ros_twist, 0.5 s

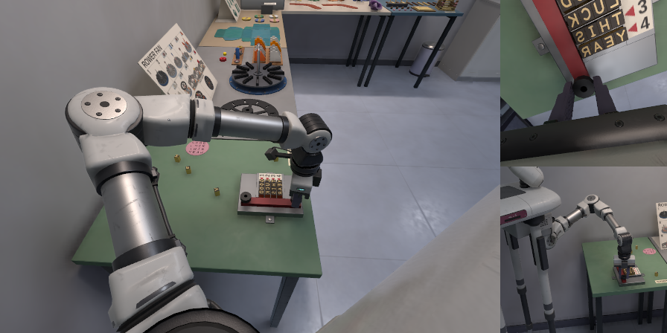R 501 -345 54, -1 0 -100, 72 -69 -1, 29. Base. Camera 239 -41 573, 60 -35 -72, -51 -86 0

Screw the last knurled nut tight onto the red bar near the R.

twist: {linear: {x: -0.001, y: 0.001, z: 0.000}, angular: {x: -0.02, y: 0.01, z: -1.81}}
gripper: {position: 0.023}
cmd_vel: {linear: {x: 0.000, y: 0.000}, angular: {z: 0.000}}
